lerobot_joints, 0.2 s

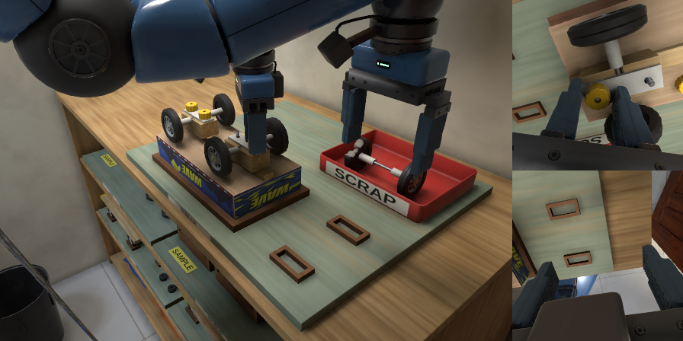R joints 15 25 82 0 -107 -17, 564 -346 1016, 0 0 -100, 4 -100 0, 94. L joints -37 35 52 0 -87 11, 525 -115 945, 0 0 -100, 43 90 0, 35. Torso joints 831. Base. Camera 190 -615 1248, 48 71 -52, 82 -57 -3
{"right_j1.pos": 15.1, "right_j2.pos": 24.9, "right_j3.pos": 82.2, "right_j4.pos": -0.1, "right_j5.pos": -107.0, "right_j6.pos": -17.2, "right_grip.pos": 100, "left_j1.pos": -36.7, "left_j2.pos": 35.3, "left_j3.pos": 52.1, "left_j4.pos": -0.2, "left_j5.pos": -87.4, "left_j6.pos": 11.2, "left_grip.pos": 37, "t1.pos": 831.2, "forward.pos": 0.0, "left.pos": 0.0, "turn_left.pos": 0.0}

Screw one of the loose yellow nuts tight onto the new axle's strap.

{"right_j1.pos": 15.0, "right_j2.pos": 24.9, "right_j3.pos": 82.3, "right_j4.pos": -0.1, "right_j5.pos": -107.0, "right_j6.pos": -17.2, "right_grip.pos": 100, "left_j1.pos": -36.6, "left_j2.pos": 34.7, "left_j3.pos": 53.0, "left_j4.pos": -0.1, "left_j5.pos": -87.2, "left_j6.pos": 36.1, "left_grip.pos": 37, "t1.pos": 831.2, "forward.pos": -0.1, "left.pos": 0.1, "turn_left.pos": 0.0}
